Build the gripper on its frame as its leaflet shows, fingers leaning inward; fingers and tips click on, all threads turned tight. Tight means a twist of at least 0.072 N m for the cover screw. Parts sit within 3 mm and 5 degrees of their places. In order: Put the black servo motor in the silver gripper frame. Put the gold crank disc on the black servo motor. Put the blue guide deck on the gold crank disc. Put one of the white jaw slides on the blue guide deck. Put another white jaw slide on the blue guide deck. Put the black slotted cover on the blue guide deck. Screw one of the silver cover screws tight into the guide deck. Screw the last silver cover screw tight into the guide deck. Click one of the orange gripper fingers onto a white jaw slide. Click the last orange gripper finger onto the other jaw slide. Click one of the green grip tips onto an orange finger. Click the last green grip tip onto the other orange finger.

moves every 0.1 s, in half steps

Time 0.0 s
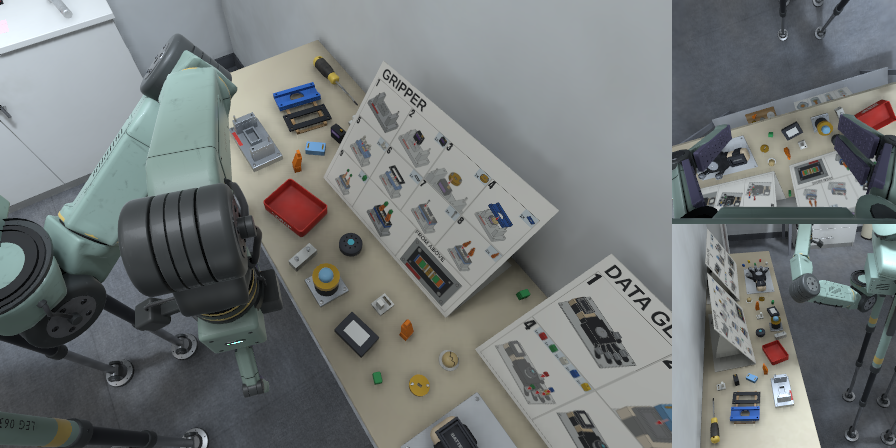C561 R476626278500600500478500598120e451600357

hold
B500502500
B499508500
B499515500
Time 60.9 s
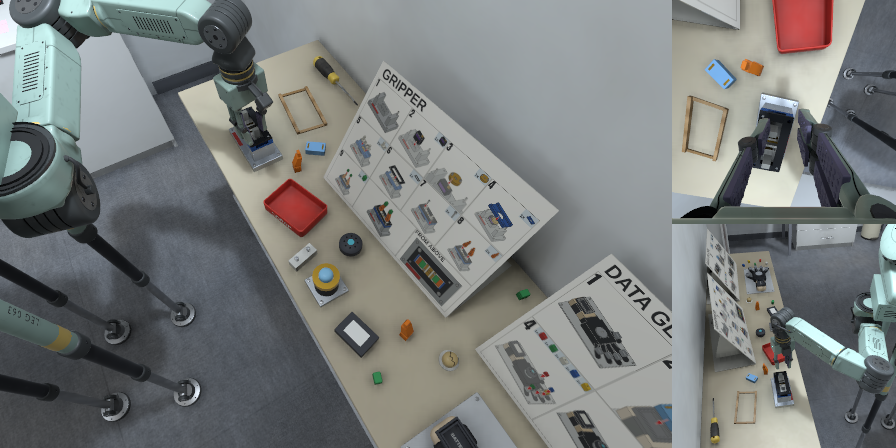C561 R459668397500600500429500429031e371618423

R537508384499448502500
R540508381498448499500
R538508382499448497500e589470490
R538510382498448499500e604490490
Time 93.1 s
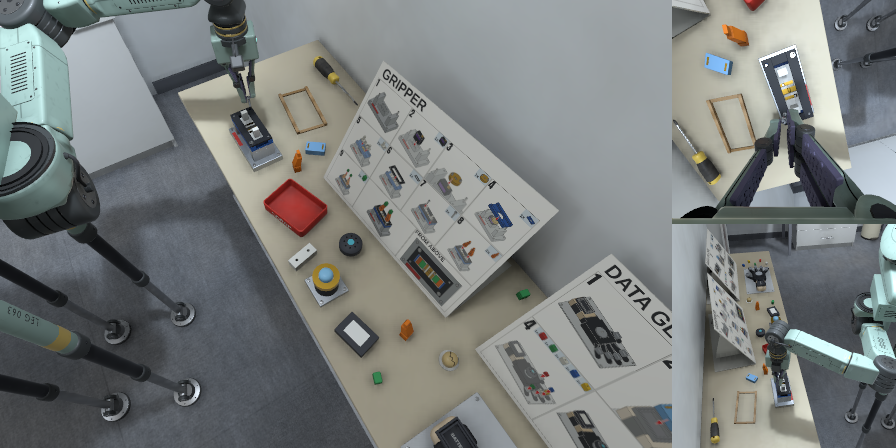C561 R452663425500600499402500482007e364617421

R483534545e482526502
R494534515e495518502
R499524502
R503512499
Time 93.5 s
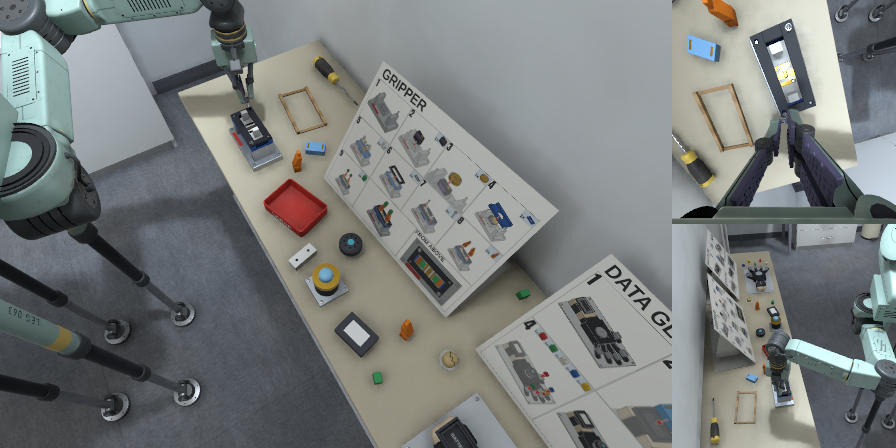C561 R451669429500600500401500483007e362621422

hold
hold
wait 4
R497502501499500497500
R497504501500500496500
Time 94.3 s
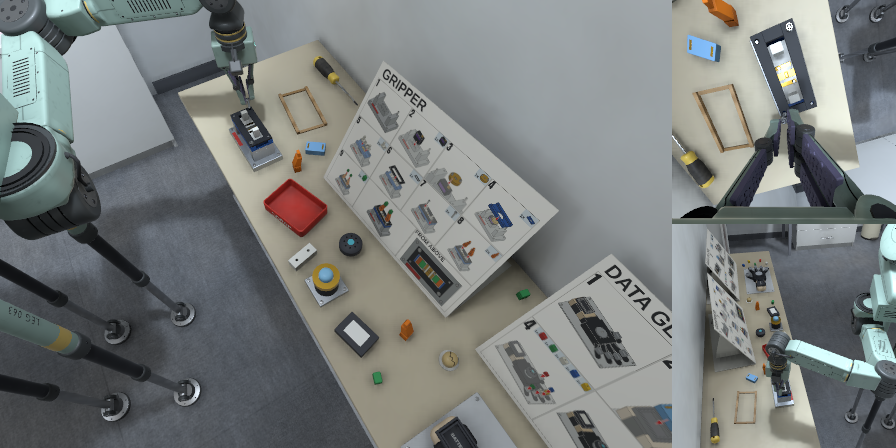C561 R451670429501600500401501483007e361622422

R499506502
R502506501
R502508501
R500510500
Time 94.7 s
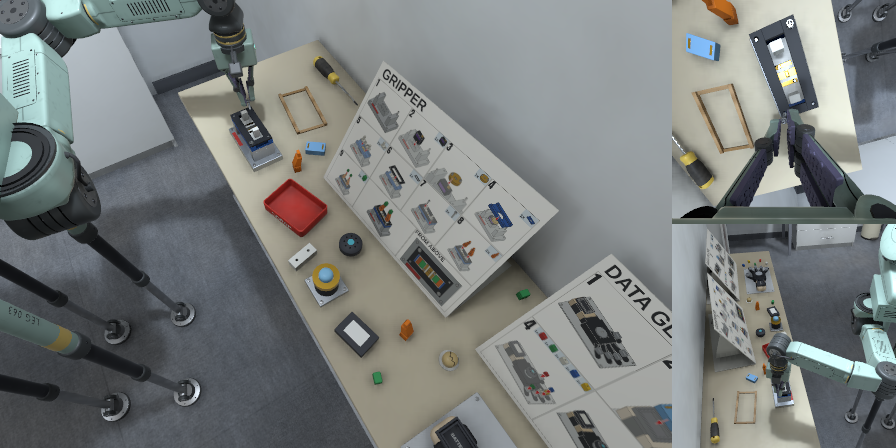C561 R451671429502600500401502483007e361623422

hold
hold
hold
R500504500
R500510500
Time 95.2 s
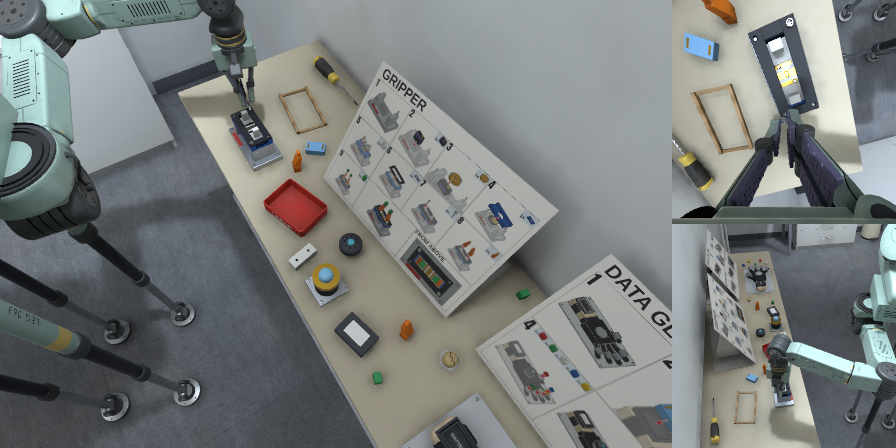C561 R451672429502600500401502483007e360624422

R500514500
R500516500
R500516500
R500512500
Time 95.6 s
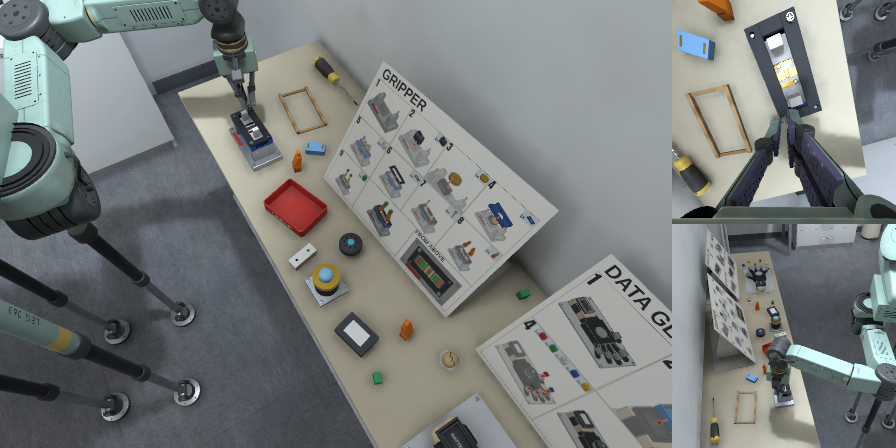C561 R451675429502600500401502483007e360625422

R500506500
R500502500
hold
hold
R503502499499534502500
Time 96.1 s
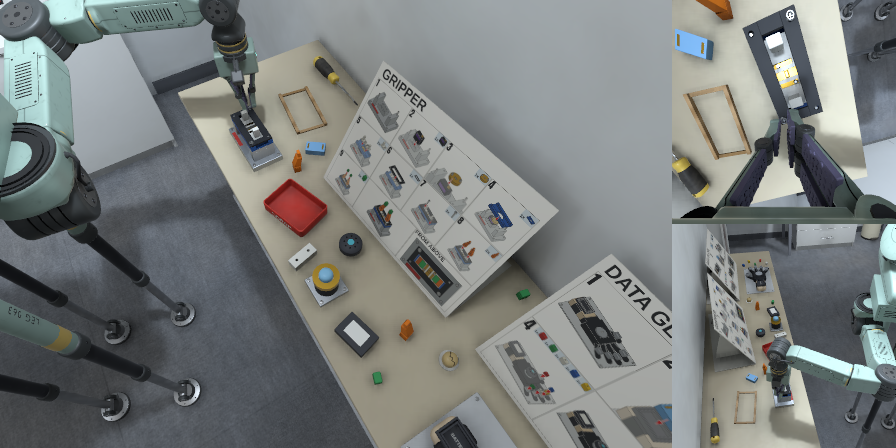C561 R451676429502600500401502483007e360625422

R504500500500566504500
R505500498501578503500
R503500497502578501500
R503500497500580500500
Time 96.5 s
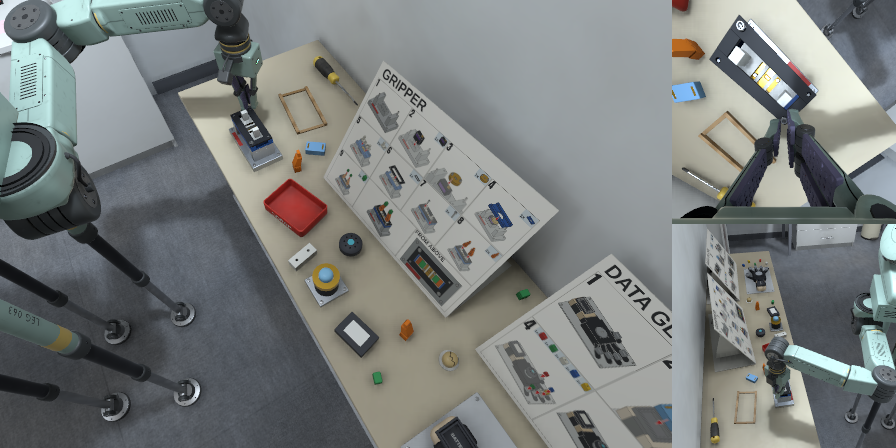C561 R452676429500600500406500535008e362628423

R503500497499576502500
R501500496500548500500
R501500498500516500500
hold
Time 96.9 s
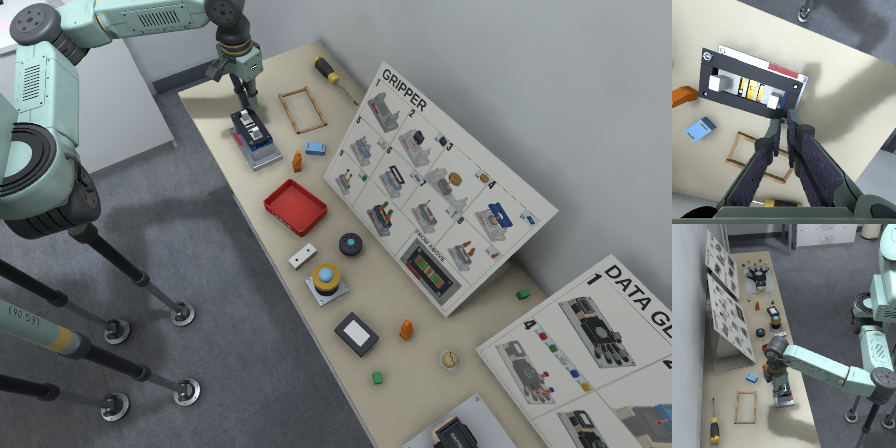C561 R452676429500600500425500566008e363629423

hold
R501500496500500500510
R507502494500500500505
R512502502
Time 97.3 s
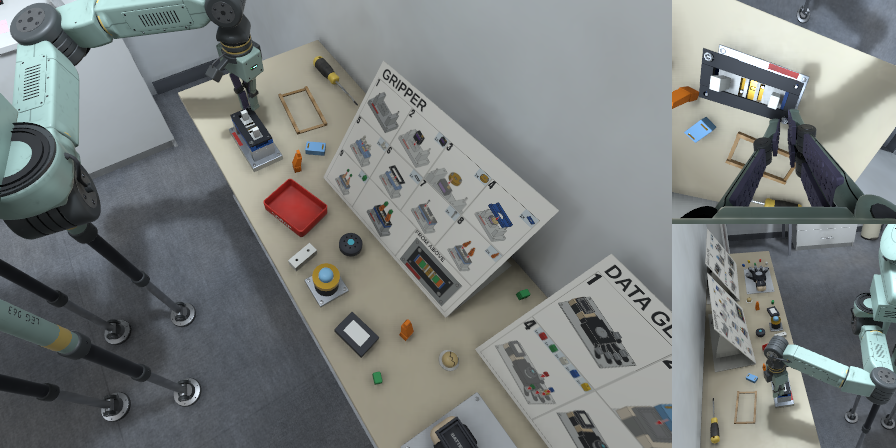C561 R453676429500600501425500567012e364629424

R514502514
R507502515
R496502511
R485500501
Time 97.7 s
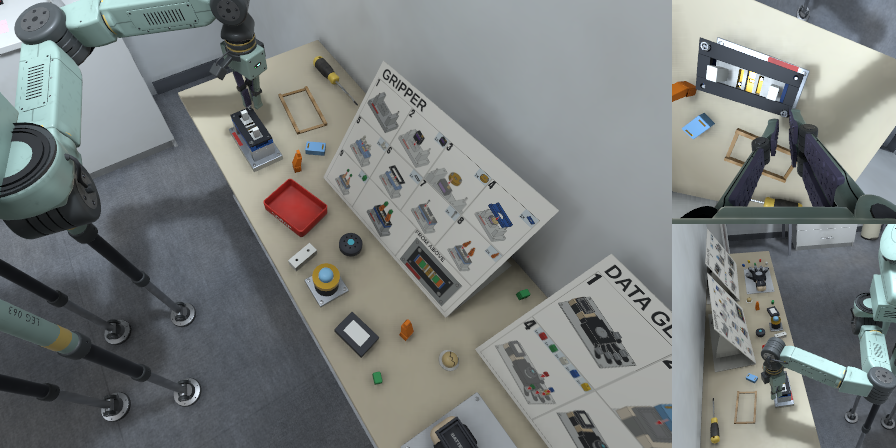C561 R454676431500600500425500567013e365629424

R481500489
R484500481
R479500475
R491500484
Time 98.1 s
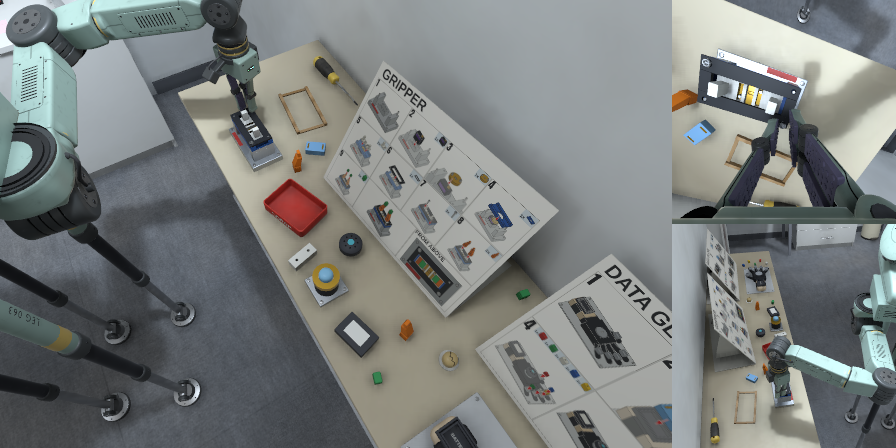C561 R450676427501600501425500566013e361630423

R504500489
R515502499
R519500511
R521500518
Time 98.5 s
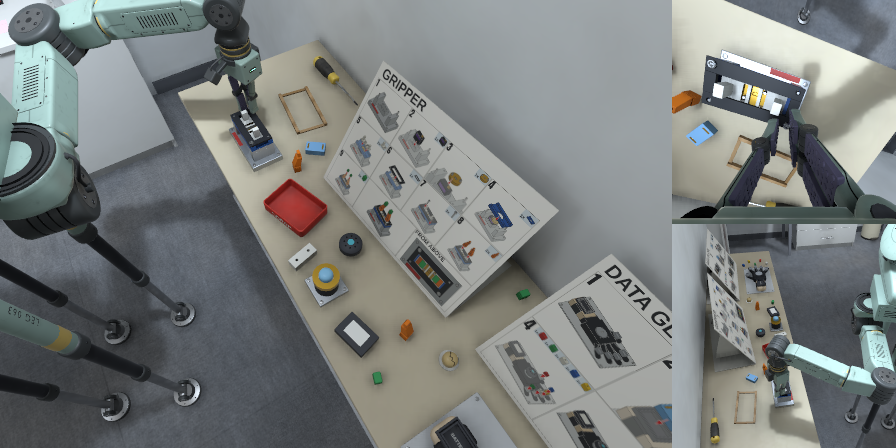C561 R452676427499600500425500566013e363629423

R519500522
R510502519
R496502511
R485500501
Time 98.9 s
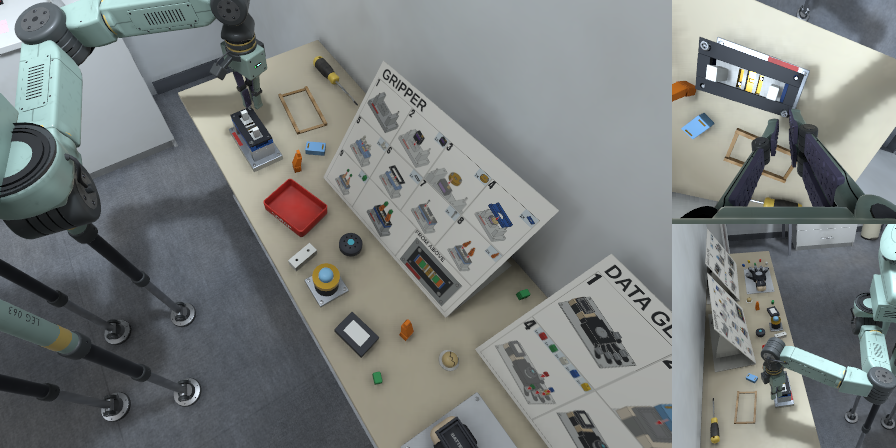C561 R454676431500600500425500566013e365629424

R481498489
R482500480
R479500477
R492500482
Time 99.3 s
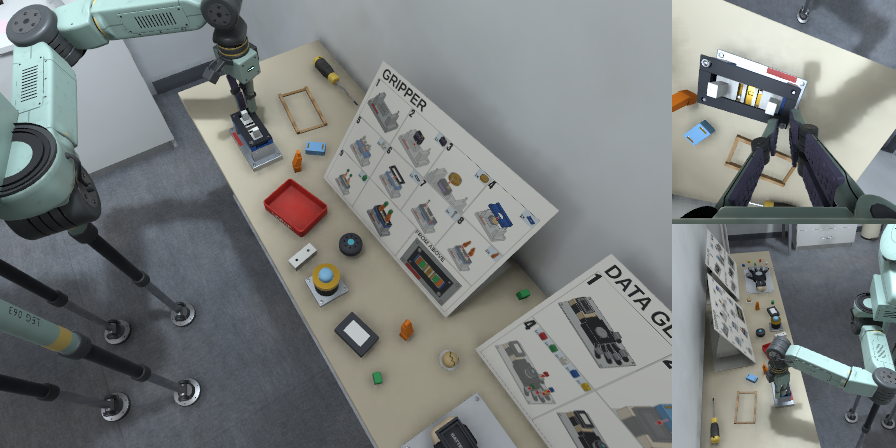C561 R450676428501600501425500566013e361630423

R504500489
R515500499
R519500513
R521502518
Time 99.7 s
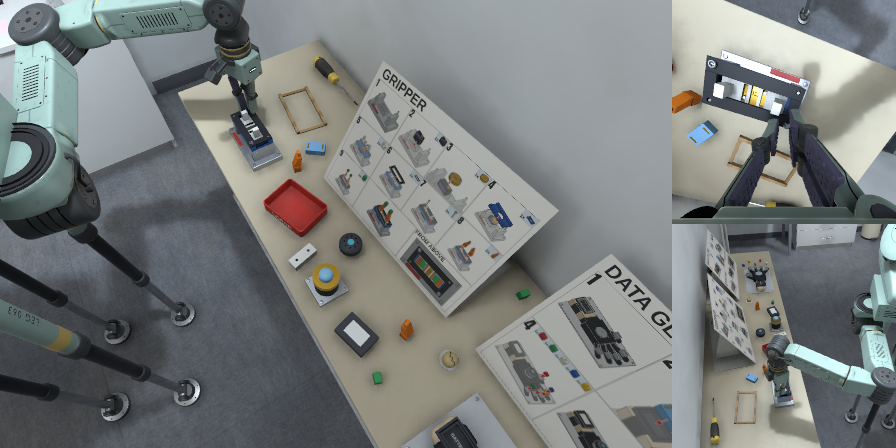C561 R452676427500600500425500566013e363629423

R519502522
R508502518
R496502511
R485500501
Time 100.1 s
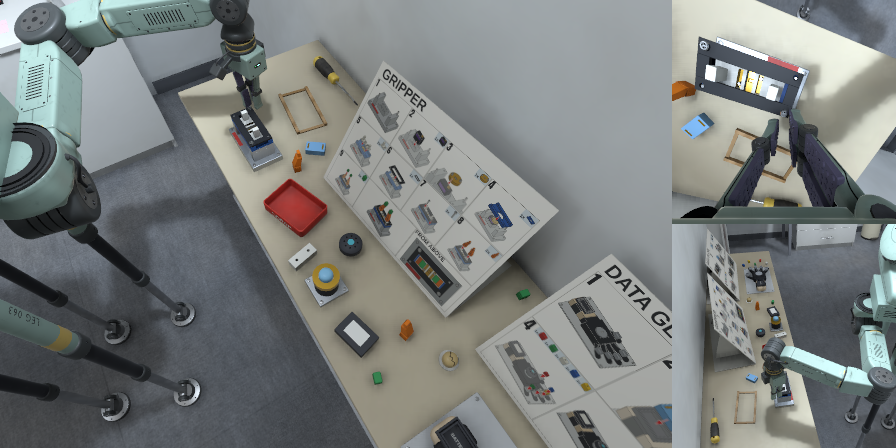C561 R454677431500600500425500566013e365629424

R483500489
R484500481
R479500475
R490500481
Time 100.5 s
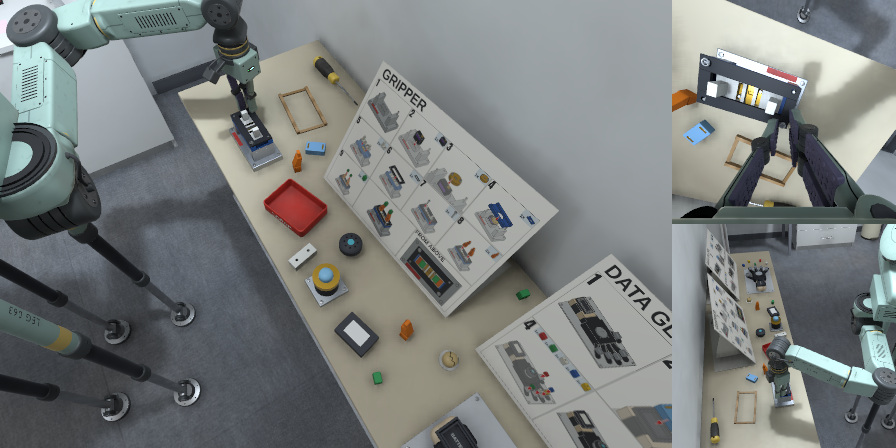C561 R451676428501600501425500566013e361630423

R504500489
R515500499
R519500511
R521500518
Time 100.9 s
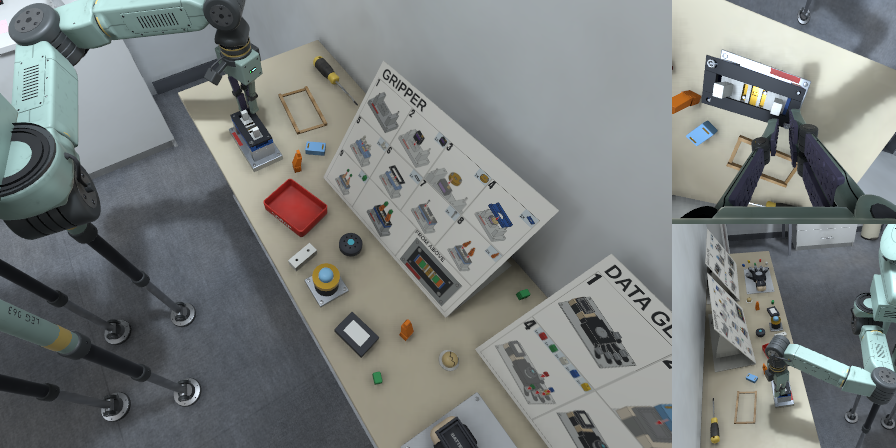C561 R452676427499600500425500566013e363629423

R519502522
R510502519
R496500511
R485500501
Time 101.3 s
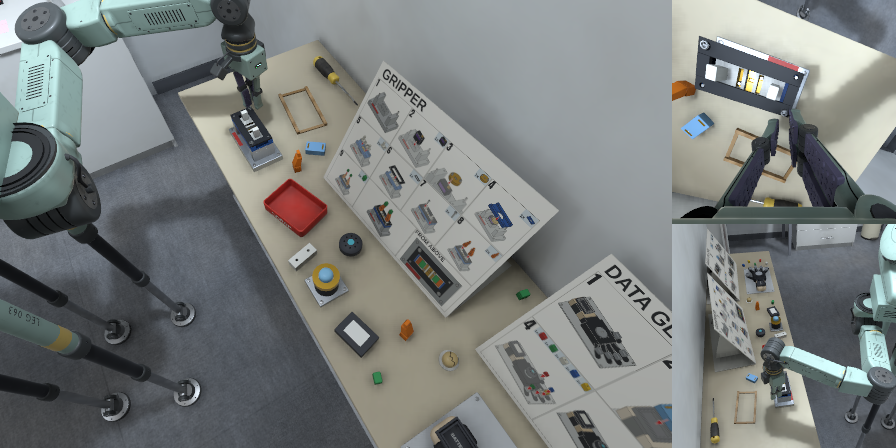C561 R454677431500600500425500566013e365629424

R481500489
R482500480
R479500475
R490500481
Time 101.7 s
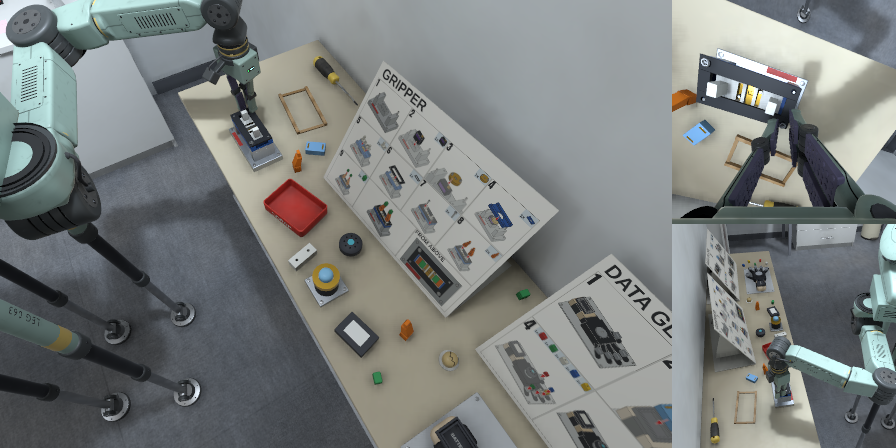C561 R451677428501600501425500566013e361630423

R504500489
R517502500
R519500511
R521500518
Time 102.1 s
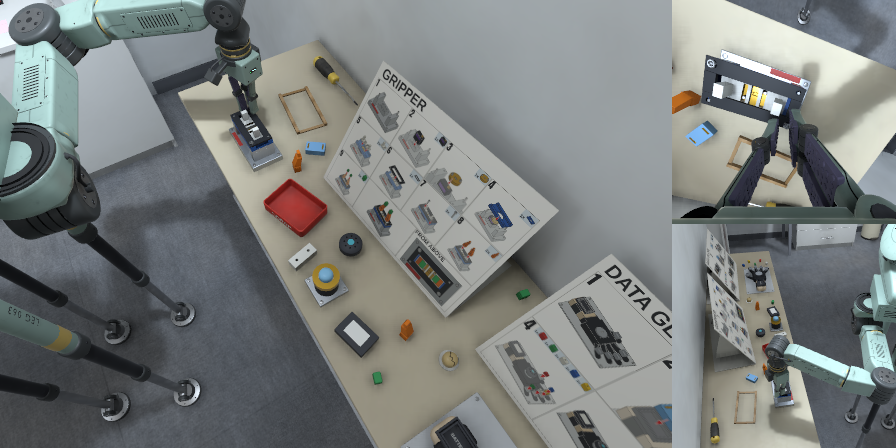C561 R452677427499600500425499566013e363629424

R519500522
R510502519
R496500511
R485500501
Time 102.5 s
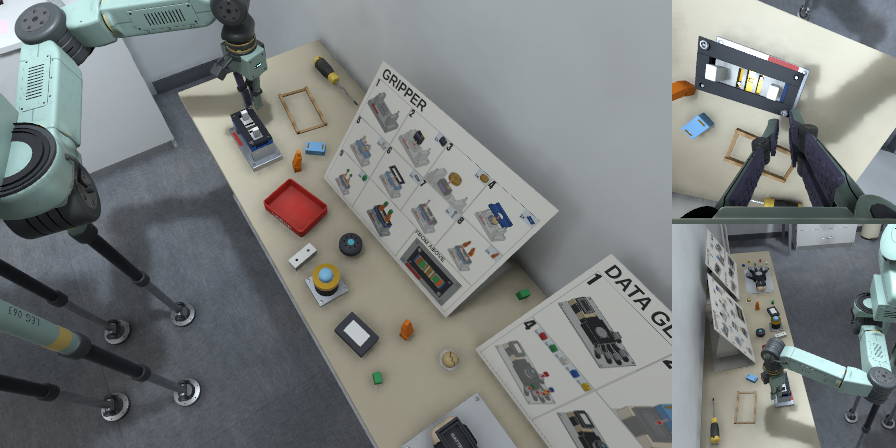C561 R454677431500600500425500566013e365629424

R481500489
R482500480
R481500476
R490500481
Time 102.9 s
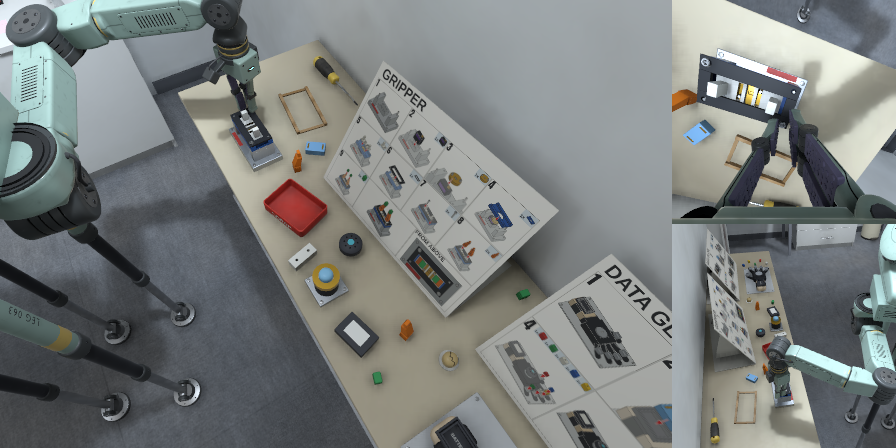C561 R451676428501600501425500566013e361630423

R504502489
R516502502
R519500513
R521500518
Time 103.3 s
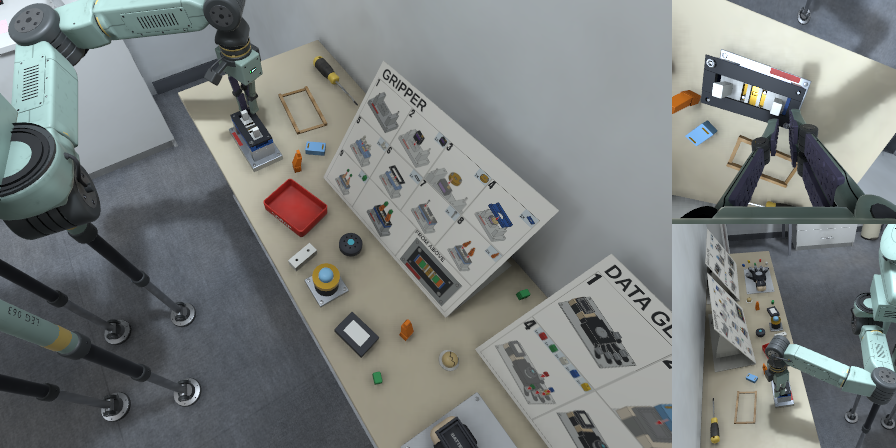C561 R452677427500600500425500566013e363629423

R519500522
R508500518
R496500511
R485500499
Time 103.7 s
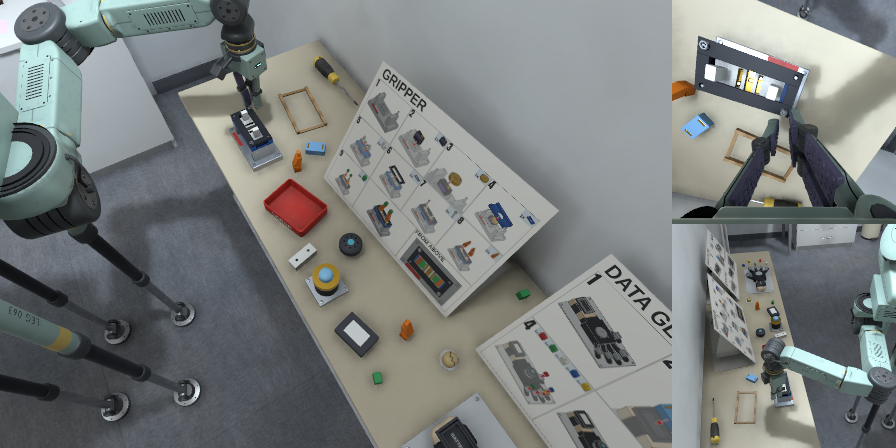C561 R454677431500600500425500566013e365629424

R483500489
R492500488
R498500489
hold
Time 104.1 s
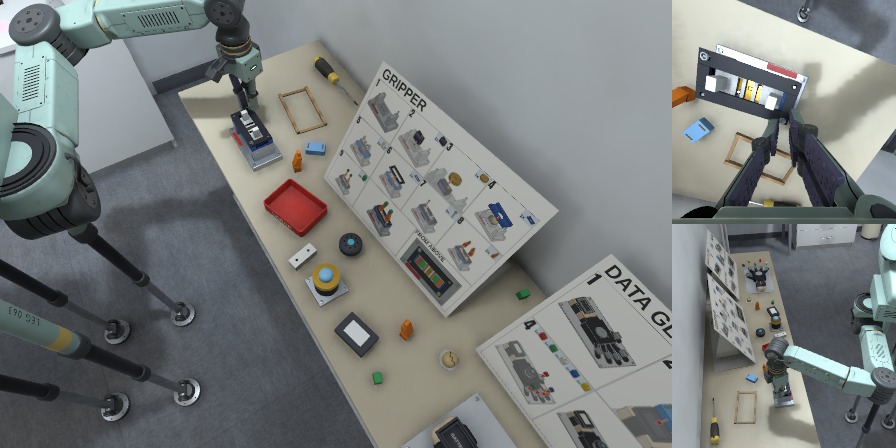C561 R452677429500600500425500566013e363629423

R503500499
hold
hold
R503500497
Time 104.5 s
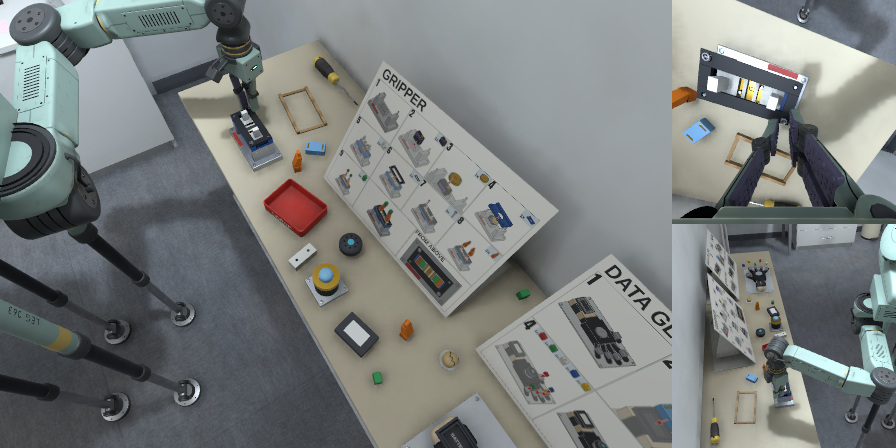C561 R452677429500600500425500566013e363629423

R507500494
R511500504
R514500514
R507500515
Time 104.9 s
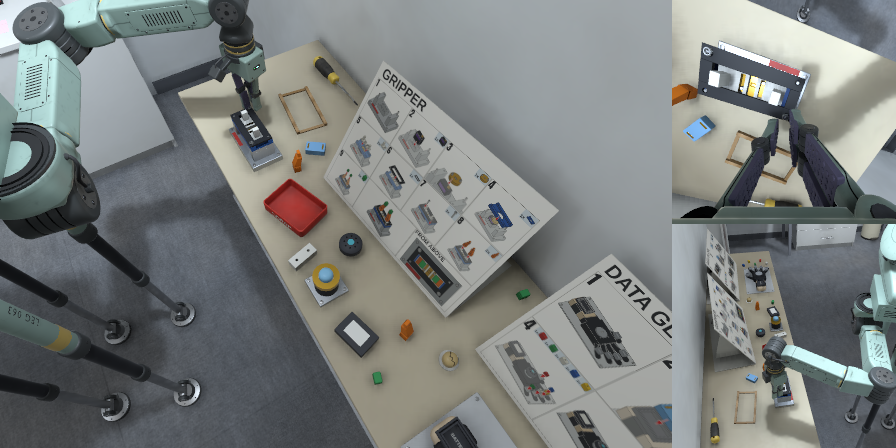C561 R454677430500600500425500566013e365629424

R496500511
R485500501
R481500489
R482500480
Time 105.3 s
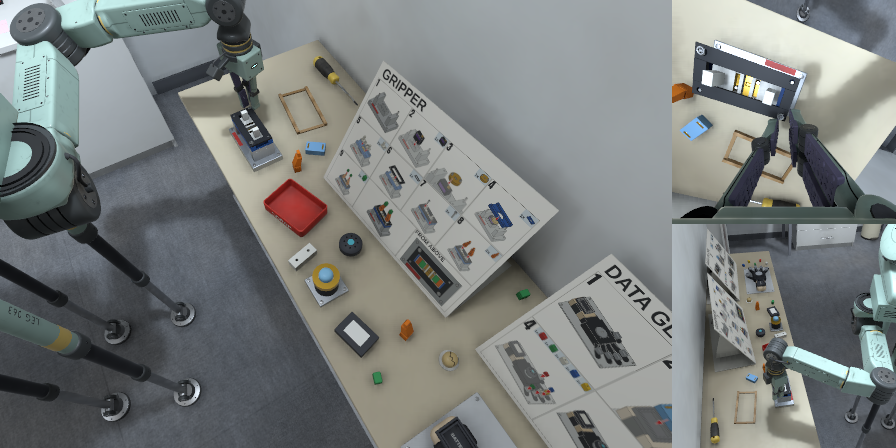C561 R452677430501600501425500566014e363629423

R479500475
R491500484
R504500489
R515500499
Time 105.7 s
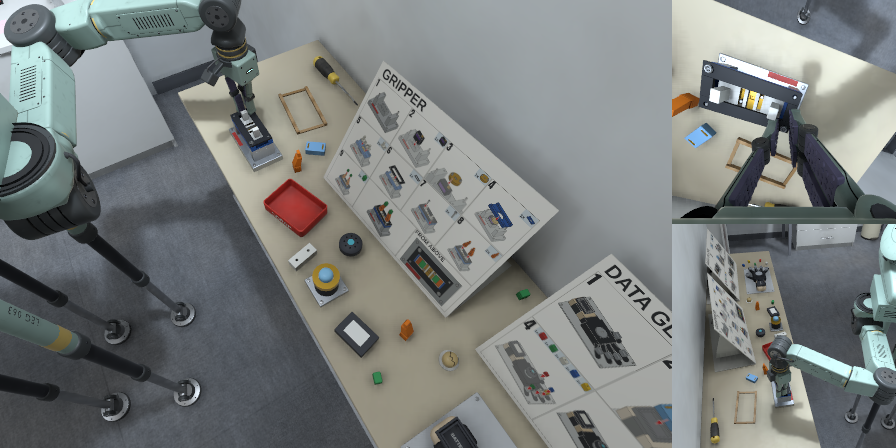C561 R451677426500600500425500566013e361629423

R519500511
R521500518
R519500522
R508500518
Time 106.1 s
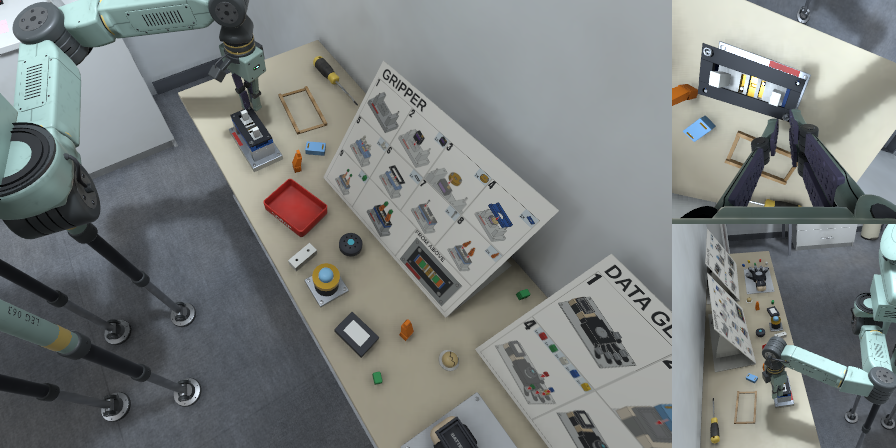C561 R454677430500600500425500566013e365629424

R496500511
R485500501
R481500489
R482500480
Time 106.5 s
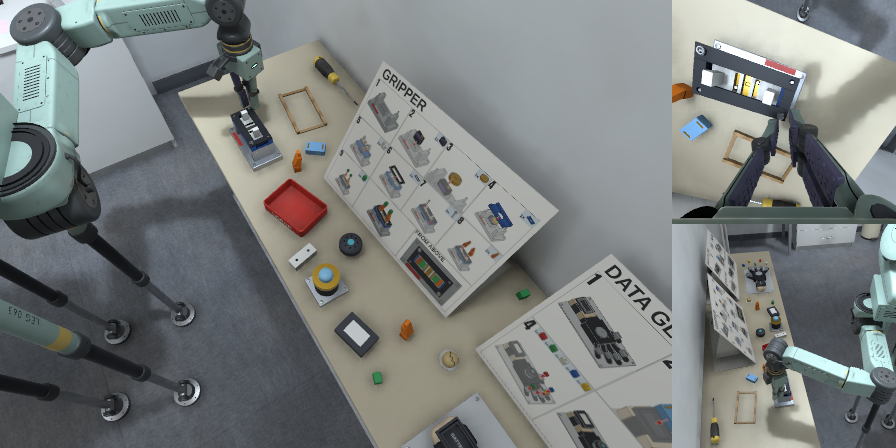C561 R452677430501600501425500566013e363629423

R479500475
R490500481
R504500489
R515500499
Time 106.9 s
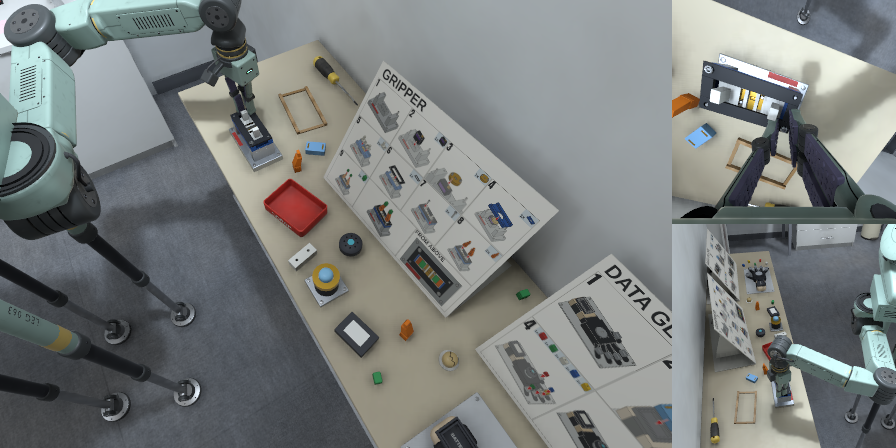C561 R451677426500600500425500566013e361629423

R519500511
R521500518
R519500522
R511500521
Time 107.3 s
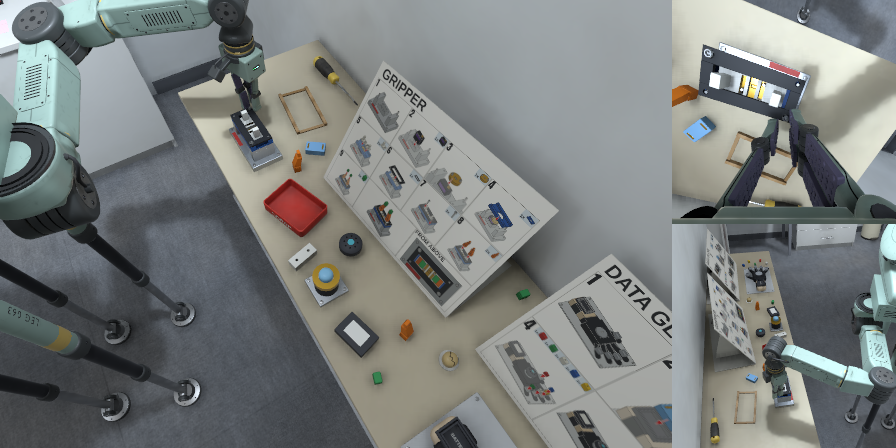C561 R454677430499600500425500566013e365629424

R497500514
R485500501
R481500487
R482500480
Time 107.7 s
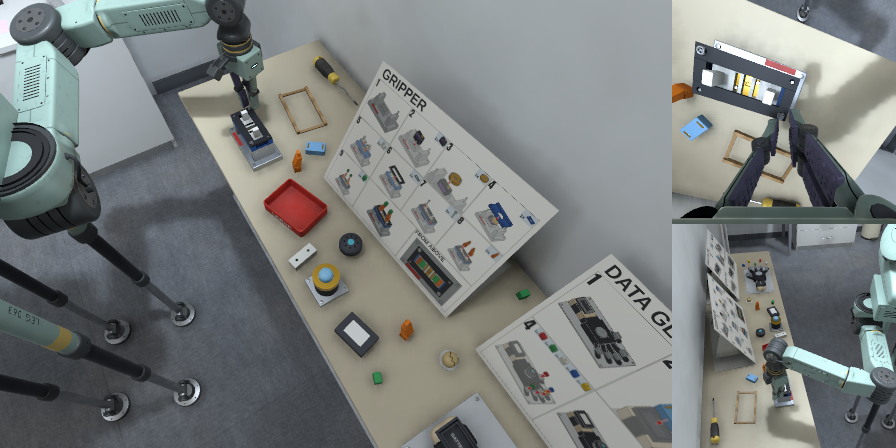C561 R452677430501600501425500566013e363629423

R479500475
R488500481
R504500489
R515500499
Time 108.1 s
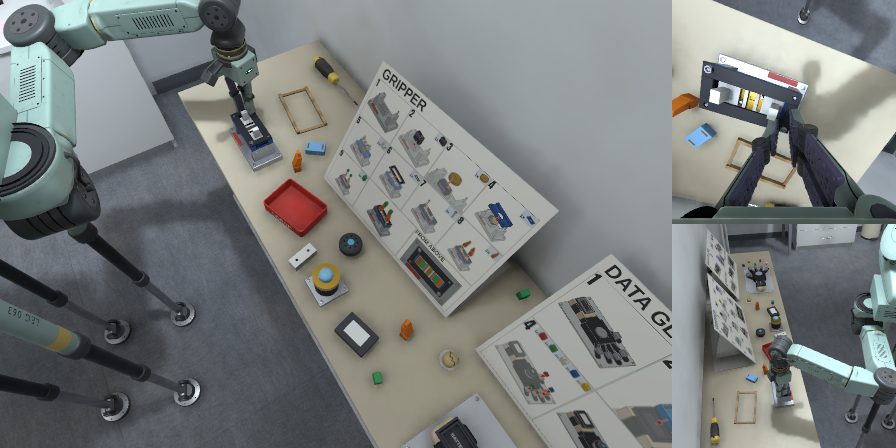C561 R451677426500600501425500566013e361629423

R519500511
R521500518
R519500522
R508500518
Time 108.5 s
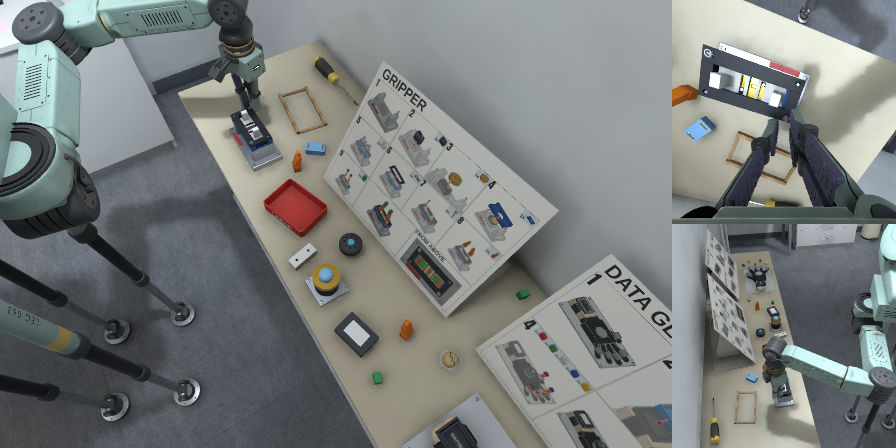C561 R454677430500600500425500566013e365629424

R495500513
R485500501
R483500489
R492500486
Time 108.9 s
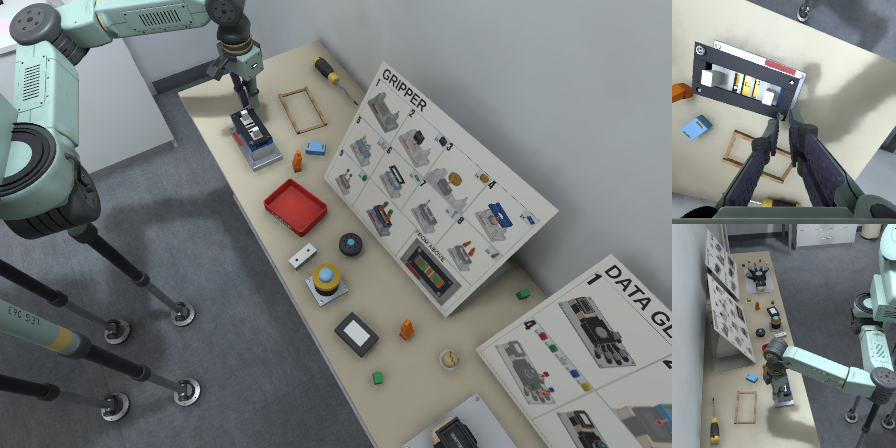C561 R452677431501600501425500566013e363629423

R499500487
R499500487497498503500
R498500489497496503500
hold
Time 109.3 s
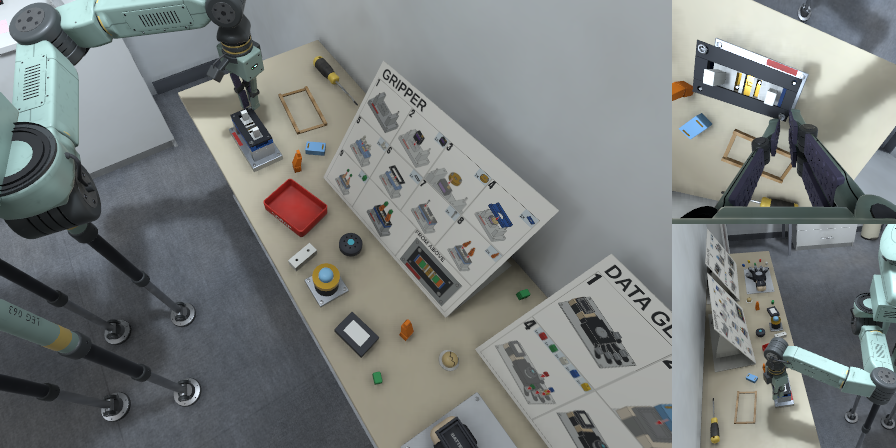C561 R453677430500600501424500564012e363629423

R498500489497498501500
hold
hold
hold
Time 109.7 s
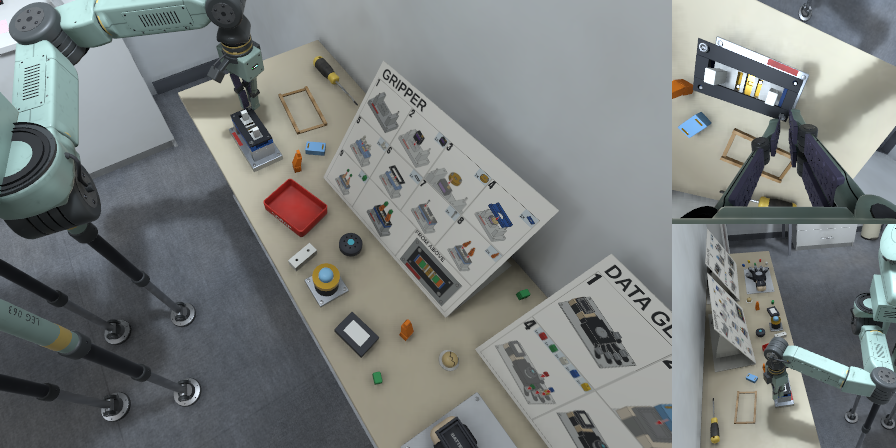C561 R453677430501600502423499563012e363629423

hold
hold
hold
hold
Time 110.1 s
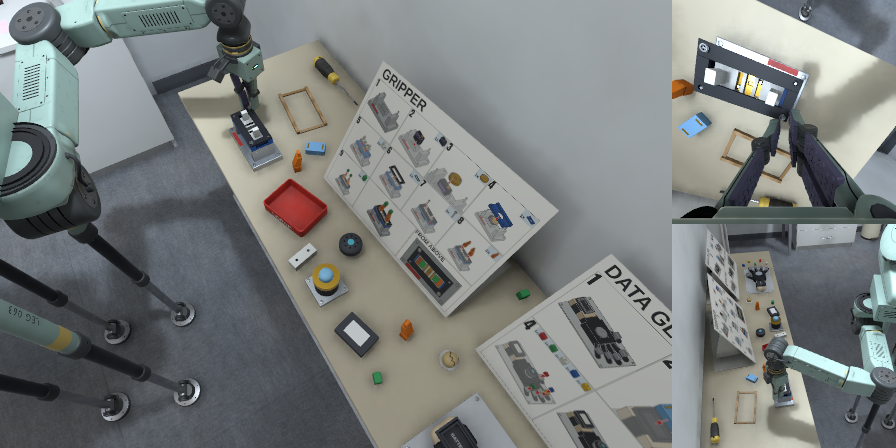C561 R453677430501600502423499563012e363629423

R497500490496502500503
hold
hold
R496500492
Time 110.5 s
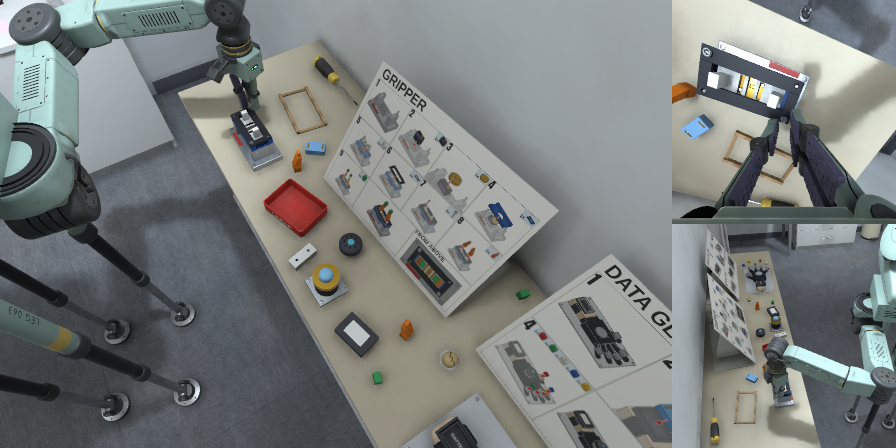C561 R452677429501600500423500564015e363629423

hold
R500500500
hold
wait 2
R500500500500500500484
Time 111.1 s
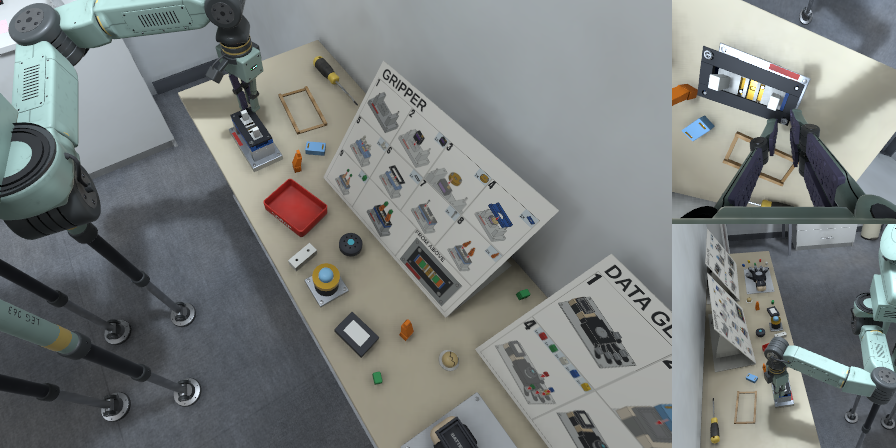C561 R452677429500600500423500564016e363629423

hold
hold
hold
hold
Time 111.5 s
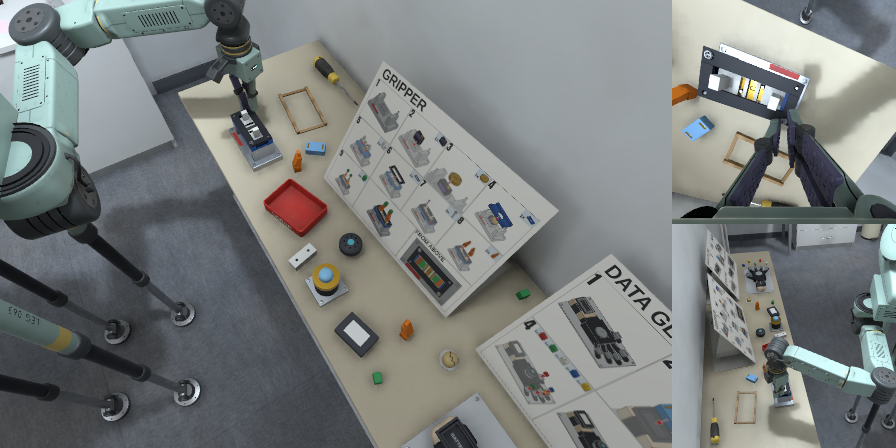C561 R452677429500600500423500564008e363629423

hold
R501500498500520500500
R503500497500558500500
R503502497500584500500
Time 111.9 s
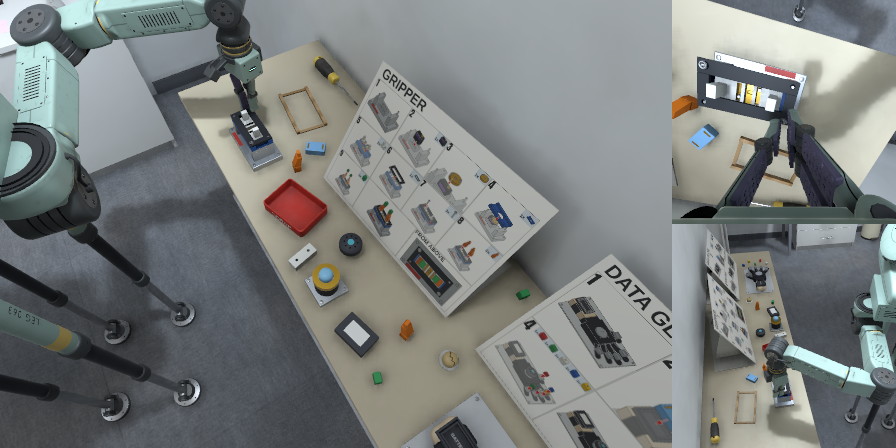C561 R452677429500600500437500578008e363630424

R502502494500594500500
R501502496502574501500
R501500498500534500500
hold
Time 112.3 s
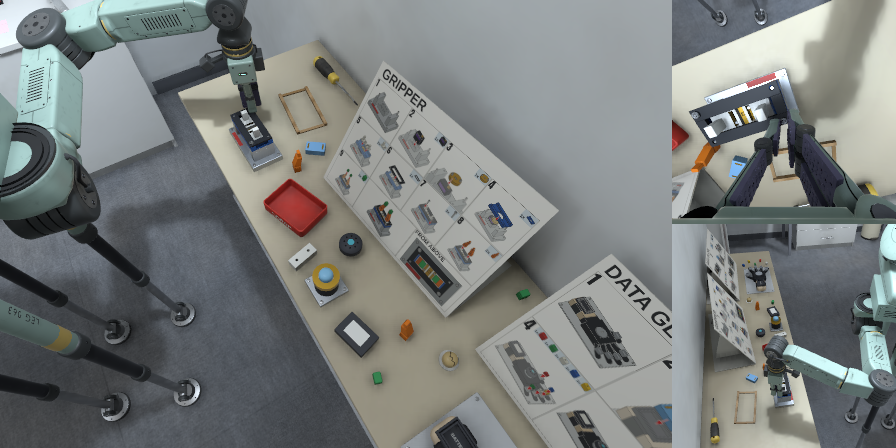C561 R453677428500600500482500598008e364632424

hold
R500500500500500500510
R500500500500500500504
R500500500500492500500
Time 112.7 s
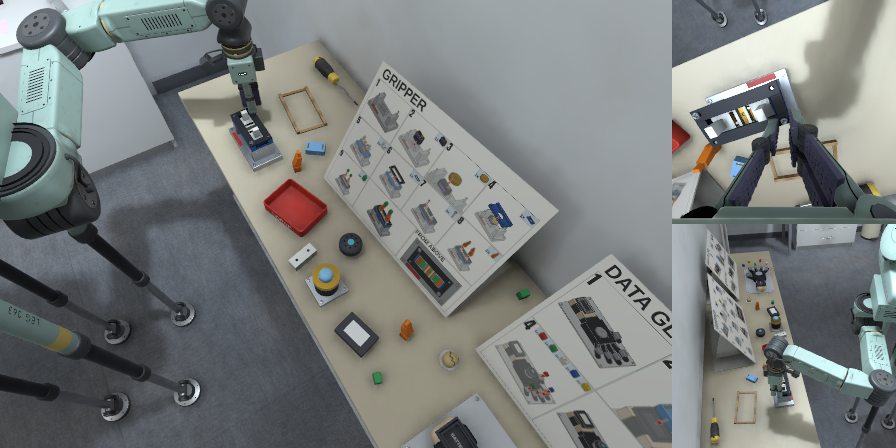C561 R453677428500600500482500598013e364632424

R499500502500450500500
R498500506500414500500
R498500506500434500500
hold
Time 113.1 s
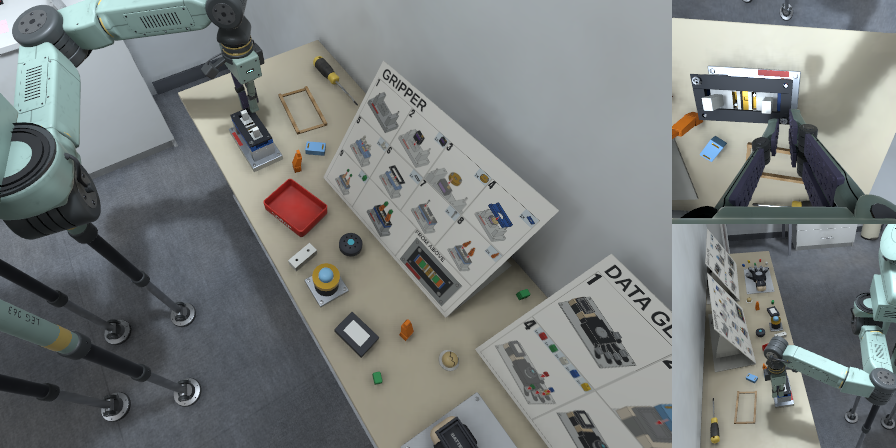C561 R453677429500600500443500582012e364630424

hold
R500500500500500500500
hold
R500500500500500500488
hold
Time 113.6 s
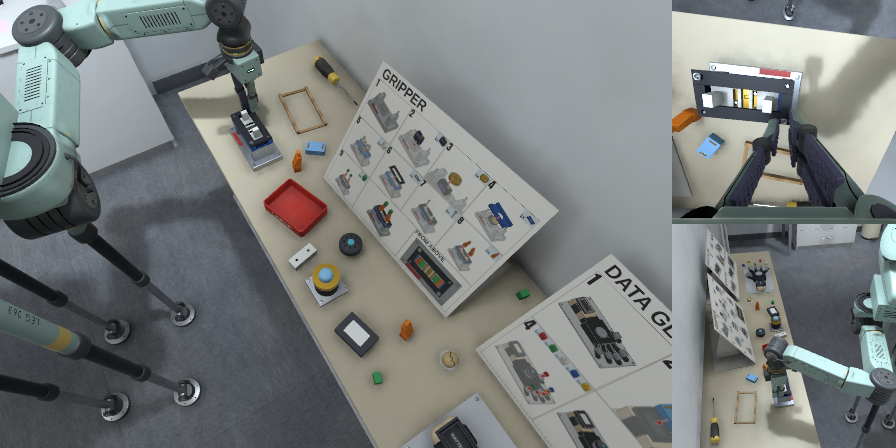C561 R453677429500600500441500581012e364630424

hold
R500500500
hold
hold
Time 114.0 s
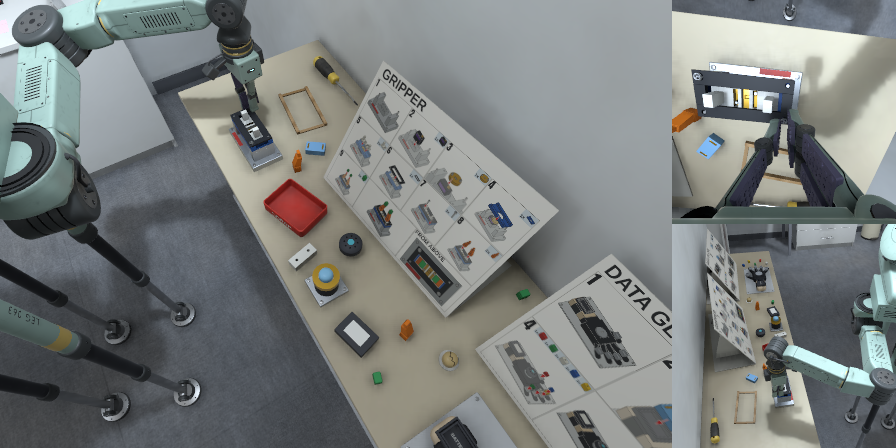C561 R453677429500600500442500581008e364630424

R500500500500508500500
R501500496500550500500
R502500494500586500500
R501500496500564500500
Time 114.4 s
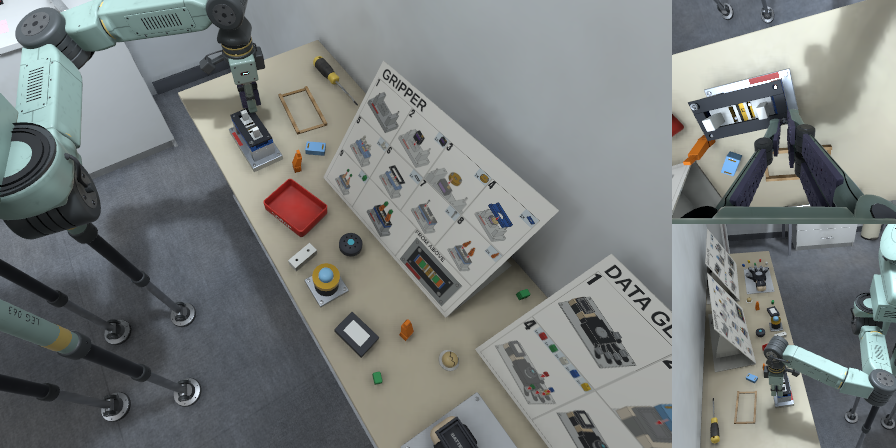C561 R453677428500600500478500597008e364632424

R501500498500526500500
hold
R500500500
R500500500500500500510
